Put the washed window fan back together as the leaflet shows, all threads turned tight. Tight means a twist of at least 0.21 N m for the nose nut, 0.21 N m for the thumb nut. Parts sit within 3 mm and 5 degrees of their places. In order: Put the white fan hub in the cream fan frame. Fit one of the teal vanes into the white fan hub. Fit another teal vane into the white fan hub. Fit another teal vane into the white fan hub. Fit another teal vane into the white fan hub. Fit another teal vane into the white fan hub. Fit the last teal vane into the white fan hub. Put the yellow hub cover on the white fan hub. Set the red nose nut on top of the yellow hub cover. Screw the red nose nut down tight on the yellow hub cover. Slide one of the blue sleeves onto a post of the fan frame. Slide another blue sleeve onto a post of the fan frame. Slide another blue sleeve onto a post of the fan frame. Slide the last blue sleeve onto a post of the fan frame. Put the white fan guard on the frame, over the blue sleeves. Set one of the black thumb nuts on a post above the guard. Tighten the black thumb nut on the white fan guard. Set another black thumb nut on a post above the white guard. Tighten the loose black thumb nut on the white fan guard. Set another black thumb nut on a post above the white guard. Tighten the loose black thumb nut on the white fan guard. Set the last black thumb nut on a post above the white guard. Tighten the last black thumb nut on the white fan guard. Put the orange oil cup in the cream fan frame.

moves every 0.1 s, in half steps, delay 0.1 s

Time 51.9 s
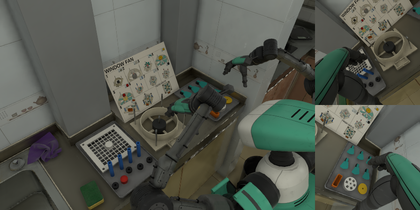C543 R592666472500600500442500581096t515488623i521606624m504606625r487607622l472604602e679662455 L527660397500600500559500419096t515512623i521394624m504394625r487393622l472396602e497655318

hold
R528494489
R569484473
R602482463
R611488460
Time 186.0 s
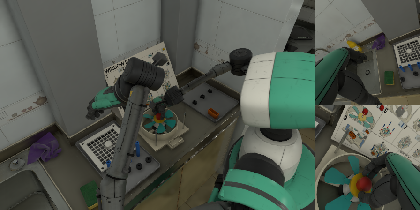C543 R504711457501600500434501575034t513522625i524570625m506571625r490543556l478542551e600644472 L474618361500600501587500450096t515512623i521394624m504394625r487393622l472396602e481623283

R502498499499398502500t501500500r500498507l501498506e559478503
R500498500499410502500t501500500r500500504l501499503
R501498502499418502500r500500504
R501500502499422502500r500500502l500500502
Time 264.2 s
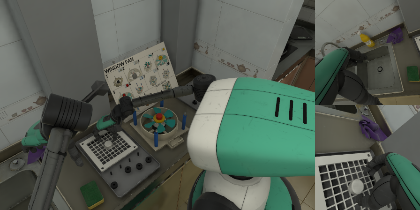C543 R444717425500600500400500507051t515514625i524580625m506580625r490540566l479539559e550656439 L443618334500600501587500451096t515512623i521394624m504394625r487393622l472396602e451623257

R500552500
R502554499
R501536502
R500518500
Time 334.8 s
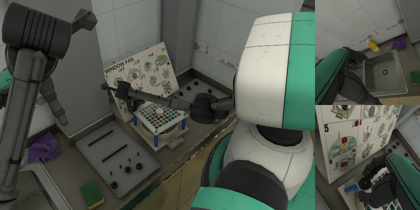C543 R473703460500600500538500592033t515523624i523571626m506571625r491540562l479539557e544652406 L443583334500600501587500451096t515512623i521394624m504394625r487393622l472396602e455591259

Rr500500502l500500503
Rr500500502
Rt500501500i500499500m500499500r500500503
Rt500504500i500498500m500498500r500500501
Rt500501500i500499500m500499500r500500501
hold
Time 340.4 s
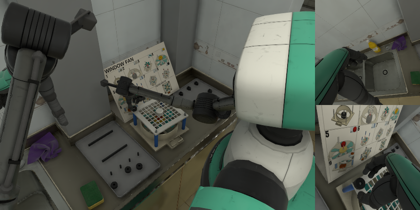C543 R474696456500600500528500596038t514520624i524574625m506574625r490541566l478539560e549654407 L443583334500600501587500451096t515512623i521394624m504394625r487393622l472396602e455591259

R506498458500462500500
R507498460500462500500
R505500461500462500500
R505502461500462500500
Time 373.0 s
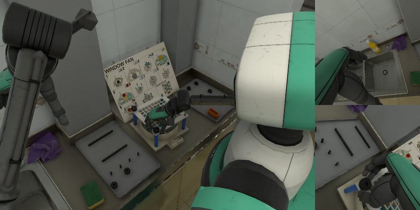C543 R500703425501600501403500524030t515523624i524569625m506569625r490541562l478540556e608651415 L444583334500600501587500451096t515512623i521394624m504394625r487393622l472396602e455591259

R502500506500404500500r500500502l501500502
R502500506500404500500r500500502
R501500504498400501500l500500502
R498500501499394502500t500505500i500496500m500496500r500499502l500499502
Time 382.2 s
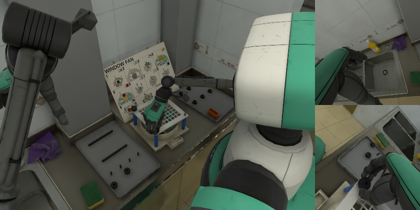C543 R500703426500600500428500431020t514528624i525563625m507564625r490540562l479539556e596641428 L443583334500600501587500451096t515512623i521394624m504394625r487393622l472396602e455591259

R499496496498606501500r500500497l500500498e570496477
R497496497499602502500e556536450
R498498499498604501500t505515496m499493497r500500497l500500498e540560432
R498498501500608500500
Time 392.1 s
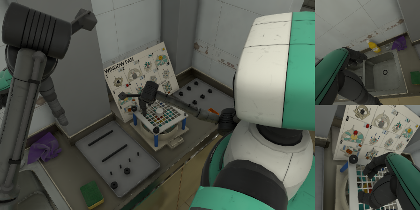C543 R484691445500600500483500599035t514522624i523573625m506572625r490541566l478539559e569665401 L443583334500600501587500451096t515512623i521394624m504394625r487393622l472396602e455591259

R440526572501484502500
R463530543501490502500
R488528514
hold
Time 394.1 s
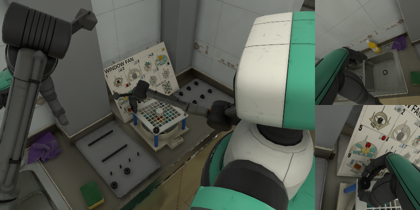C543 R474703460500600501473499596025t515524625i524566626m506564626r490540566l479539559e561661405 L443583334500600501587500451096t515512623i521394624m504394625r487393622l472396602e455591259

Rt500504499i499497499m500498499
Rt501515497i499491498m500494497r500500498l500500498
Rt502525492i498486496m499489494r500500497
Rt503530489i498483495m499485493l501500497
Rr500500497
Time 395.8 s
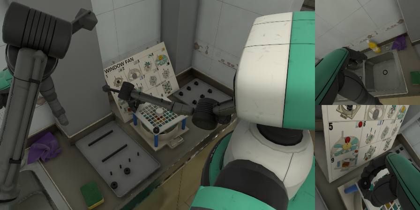C543 R473703460500600501535499594016t507530623i525562625m507562625r490542556l478541551e544654402 L443583334500600501587500451096t515512623i521394624m504394625r487393622l472396602e455591259

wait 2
Rt512521493i497488495m499488495
Rt503506499i499496499m500496499r500499500
Rt499500500i500501500m500501500
Rt499499500m500501500
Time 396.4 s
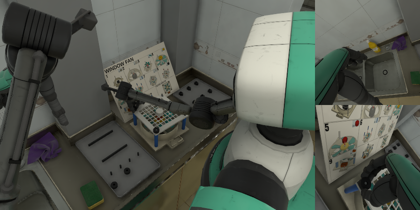C543 R473703460500600501537499593018t510529623i525562625m507564625r490543556l478541551e543654402 L443583334500600501587500451096t515512623i521394624m504394625r487393622l472396602e455591259

Rt500499500i500502500m500501500
Rt501498500i500502500m500502500
Rt502494500i499506500m500506500r500499502l500499501
Rt504495501i499507500r500497503l500499503
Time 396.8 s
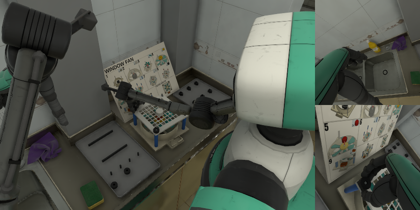C543 R473703459500600501537499593023t509527623i525565625m507566625r490543556l478541551e543654402 L443583334500600501587500451096t515512623i521394624m504394625r487393622l472396602e455591259

Rt504497501i499505500r500498506l501497504
Rt504499501m499501500l501499505
Ri499500500r500500503
Rr500500502l500500502
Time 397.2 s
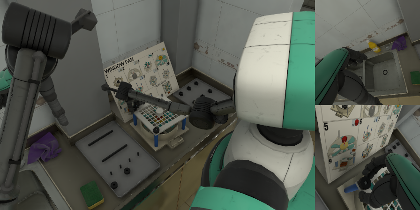C543 R474703459500600501537499593034t514522625i524571625m506571625r490540562l479539556e543654402 L443583334500600501587500451096t515512623i521394624m504394625r487393622l472396602e455591259

Rt501501500r500500502l500500502
Rr500500502
Rr500500502l500500502
R500494500r500500502
R502474499
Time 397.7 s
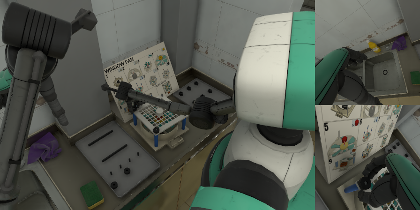C543 R473703459500600501537499593033t515523625i523571625m506571625r490540565l478539559e543654402 L443583334500600501587500451096t515512623i521394624m504394625r487393622l472396602e455591259

R501456489500498500500t500497500i500502500m500502500
R500466450500486500500t500496500i500503500m500503500
R496488409500472500500e541538477
R496504389500464500500e546542472
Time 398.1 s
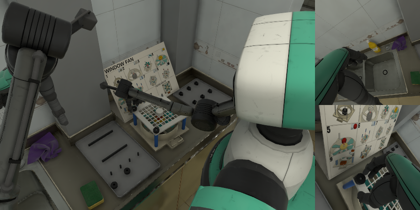C543 R473697450500600501528499596039t515520625i523574625m506574625r490540566l478539559e548658400 L443583334500600501587500451096t515512623i521394624m504394625r487393622l472396602e455591259

R495512385500464500500e543536468
R495522387498464501500
R494532391498464499500
R495540393498464499500
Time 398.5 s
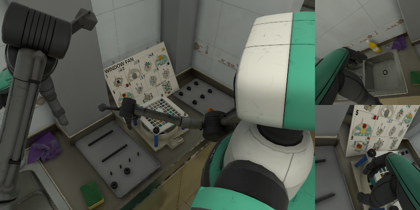C543 R472700429500600501505499600040t515519625i523574625m506574625r490540566l478539559e555664394 L443582334500600501587500451096t515512623i521394624m504394625r487393622l472396602e455591259

R494544395500464500500e529516487
R495550399500466500500e527510500
R494556404498466501500e521504508
R495560406498464501500e516502504
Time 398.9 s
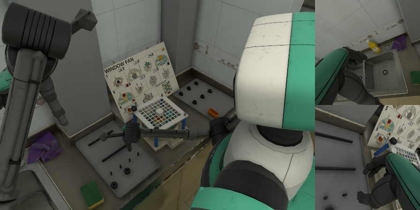C543 R471710407500600501479499598040t515519625i523574625m506574625r490540566l478539559e561668391 L443583334500600501587500451096t515512623i521394624m504394625r487393622l472396602e455591259

R496560416498468501500e513504494
R500550450498480501500e508504491
R501532483
R500514500
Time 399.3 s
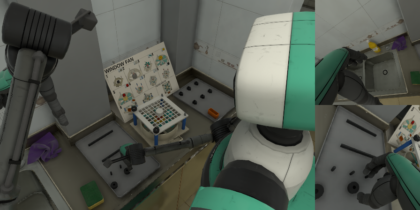C543 R470722393500600501461499592040t515519625i523574625m506574625r490540566l478539559e564668390 L443582334500600501587500451096t515512623i521394624m504394625r487393622l472396602e455591259

hold
hold
hold
R498504494500516500500
R495512489500530500500
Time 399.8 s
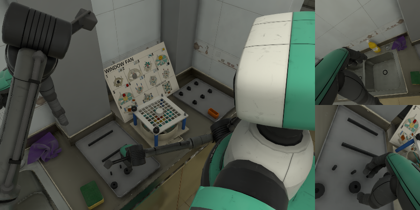C543 R470723393500600500462500592040t515519625i523574625m506574625r490540566l478539559e563669388 L443583334500600501587500451096t515512623i521394624m504394625r487393622l472396602e455591259

R495524489500526500500
R496534495500516500500
R499536496
R500530500
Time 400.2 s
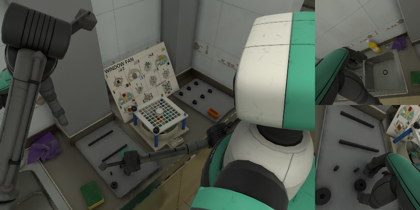C543 R469728391500600500477500597040t515519625i523574625m506574626r490540566l478539559e559669384 L443583334500600501587500451096t515512623i521394624m504394625r487393622l472396602e455591259

R502518499
hold
Rt500505500i500497500m500498500
Rt500507500i500495500m500495500
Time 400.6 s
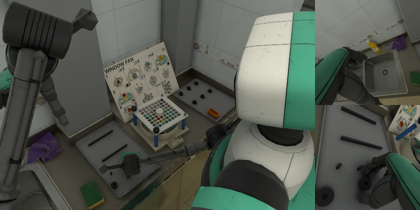C543 R469731391499600500478499597040t515519625i523574625m506574625r490540566l478539559e558669383 L444582334500600501587500451096t515512623i521394624m504394625r487393622l472396602e455591259

Ri500495500
Rt501507500i500495500m500495500
Rt501507499i500495500m500495500
Ri500495500
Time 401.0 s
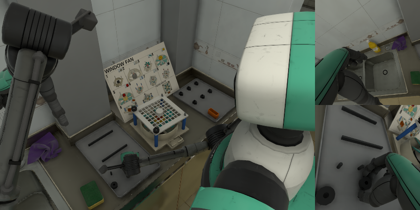C543 R469731391499600500478500597029t515524625i523568626m506568625r490540566l478539559e558669383 L444582334500600501587500451096t515512623i521394624m504394625r487393622l472396602e455591259

Rt500506499i500495500m500495500
Rt500499500i500499500m500496500
Rt500501500i500499500m501500500
R502504499t501506499i500497499m500500499r500500499
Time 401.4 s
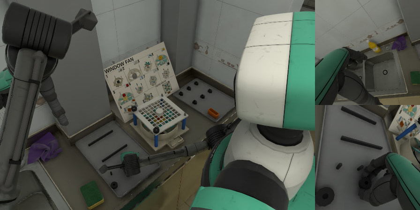C543 R469731391499600500478499597023t515526625i524564626m506564625r490540566l478539559e558669383 L444583334500600501587500451096t515512623i521394624m504394625r487393622l472396602e455591259

Rt501511498i500495499m500498499r500500497l501501498
Rt501513497i499494498m500495498
Rr500500497l501500497
Rt501512497i499493498m500495498r500500497l500500498
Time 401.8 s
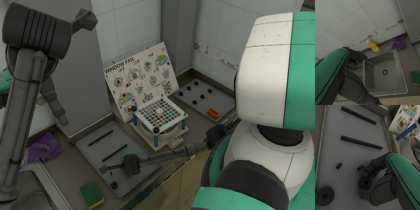C543 R469731391499600500478499597021t515528624i524564625m506564625r490540563l479540558e558669383 L444582334500600501587500451096t515512623i521394624m504394625r487393622l472396602e455591259

Rl500500498
Rr500500497l500500498
hold
R502500501r500500497l500501498
R502488501
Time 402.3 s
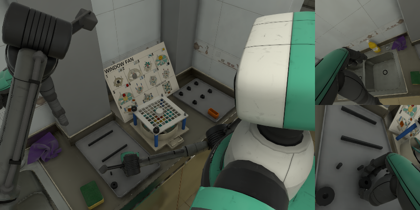C543 R469731391499600500478500597021t515528624i524564625m506564625r491540560l479540555e558669383 L444582334500600501587500451096t515512623i521394624m504394625r487393622l472396602e455591259

R501470504499498498500m500495499r499501498l500501498
R504452513500486500500
R513444529502472499500e536498552
R526442557502466499500t502512497r500501499l500501499e554492574
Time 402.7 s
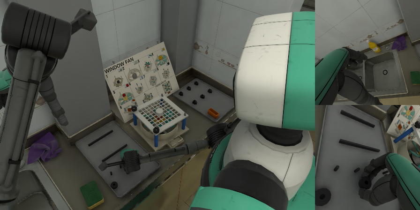C543 R470724393500600500471500596021t515528624i524564625m507564625r490541557l478541552e563669388 L443583334500600501587500451096t515512623i521394624m504394625r487393622l472396602e455591259

R532444580500464500500
R534448586500464500500
R533452582500466500500r500502499l500500499
R532452578500466500500
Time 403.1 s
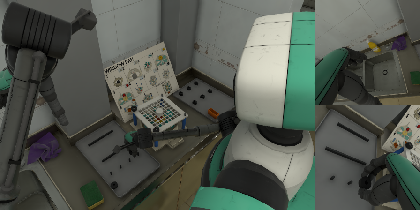C543 R476713409500600501447500585021t516528624i524564625m507564625r490541556l478542552e576664405 L444582334500600501587500451096t515512623i521394624m504394625r487393622l472396602e455591259

R532454578500466500500
R532454580500464500500e557446571
R532458580500464500500e556438569
R533464582501466502500
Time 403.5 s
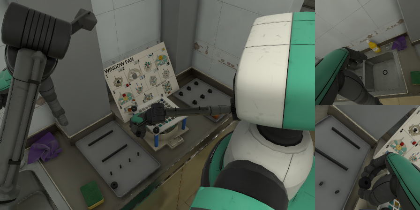C543 R483703426500600501427500569021t516528624i524564625m507564625r490543556l478542551e588653419 L443583334500600501587500451096t515512623i521394624m504394625r487393622l472396602e455591259

R534474584500466500500
R534480586500466500500
R535482588500466500500
R535486590500466500500
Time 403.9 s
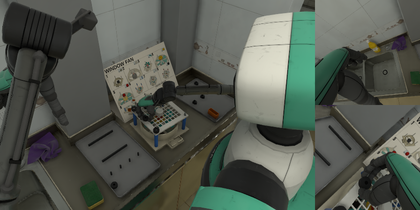C543 R490698442500600501414500551021t516528624i524564625m507564625r490543556l478542551e596643427 L443583334500600501587500451096t515512623i521394624m504394625r487393622l472396602e455591259

R535488590500466500500
R535488590500466500500
R536490592500466500500
R538492597500464500500
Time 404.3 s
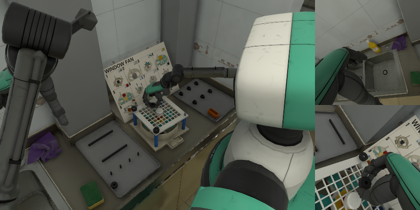C543 R498695463500600501403500525021t516528624i524564625m507564625r490543556l478542551e600630433 L443582334500600501587500451096t515512623i521394624m504394625r487393622l472396602e455591259

R541494601500464500500
R538494591500466500500
R531498574502468499500
R517512543502478499500
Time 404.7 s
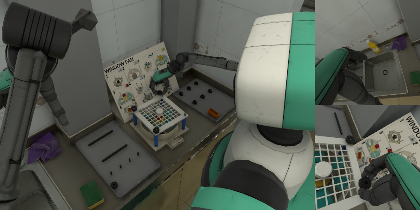C543 R506694483500600500400500500021t516528624i524564625m507564625r490543556l478542551e593632434 L444582334500600501587500451096t515512623i521394624m504394625r487393622l472396602e455591259

R505524515
R500520500
hold
R502500499
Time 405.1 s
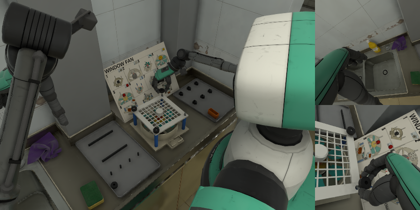C543 R508697487500600500400500493021t516528624i524564625m507564625r490543556l478542551e590634434 L443583334500600501587500451096t515512623i521394624m504394625r487393622l472396602e455591259

hold
hold
hold
R502502501
R504506501
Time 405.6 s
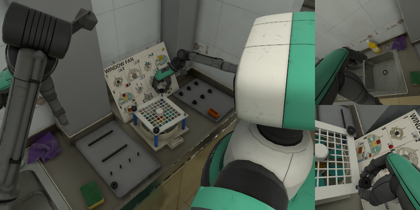C543 R508697487500600500400500493021t516528624i524564625m507564625r490543556l478542551e590634434 L443583334500600501587500451096t515512623i521394624m504394625r487393622l472396602e455591259

R502510501
R500510500
R500510500
R502510499
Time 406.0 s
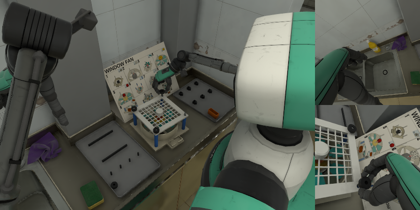C543 R508699487500600500400500493021t516528624i524564625m507564625r490543556l478542551e590634433 L444582334500600501587500451096t515512623i521394624m504394625r487393622l472396602e455591259

R500508500
hold
hold
hold
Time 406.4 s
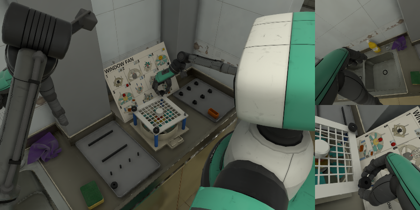C543 R508701487500600501400500493021t516528624i524564625m507564625r490543556l478542551e589635433 L443582334500600501587500451096t515512623i521394624m504394625r487393622l472396602e455591259

hold
hold
R502504499t500514496i499492498m499494498
R502508499
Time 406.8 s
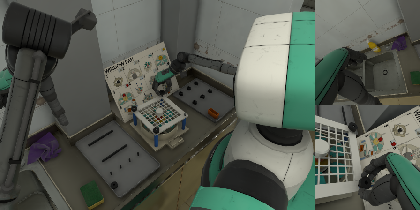C543 R508701487500600501400500493020t516528624i524564625m507564625r490543556l478542551e589635433 L443583334500600501587500451096t515512623i521394624m504394625r487393622l472396602e455591259

R500508500
R500504500500504500500t501514496i498492498
R500502500500532500500m500493497
R502500499500562500500
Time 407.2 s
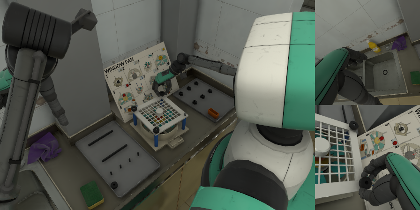C543 R508702487500600500400500497020t515528624i524564626m506564625r490543556l478542551e591635433 L443583334500600501587500451096t515512623i521394624m504394625r487393622l472396602e455591259

R501500498500576500500
R499500498498578501500e537498491
R499500496499578502500e520532477
R499500498501584502500e504554465
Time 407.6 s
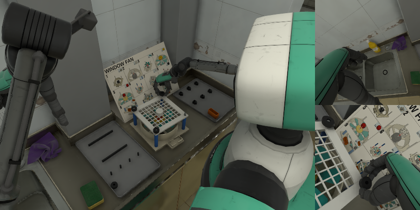C543 R508703487501600500413501549020t514529624i524564626m506564625r490543556l478542551e599636431 L443583334500600501587500451096t515512623i521394624m504394625r487393622l472396602e455591259

R500498500500594500500
R501498502500602500500
R501500502499608498500
R501500502499612498500
